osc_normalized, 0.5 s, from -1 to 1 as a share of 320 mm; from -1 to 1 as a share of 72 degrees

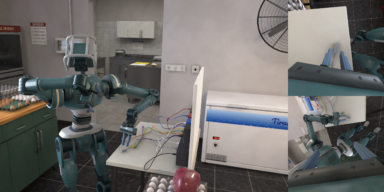R 418 -114 412, -48 61 -62, 35 -52 -78, 110. L 325 149 49, 9 -32 -94, -96 -27 0, 26. Base. Camera 1606 -738 771, -75 61 -24, 63 78 2

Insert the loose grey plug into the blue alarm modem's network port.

[0.000, 0.000, 0.000, 0.000, 0.000, 0.000, -1.00, -0.004, -0.002, -0.029, 0.000, -0.001, -0.004, 0.54, 0.000, 0.000, 0.000]
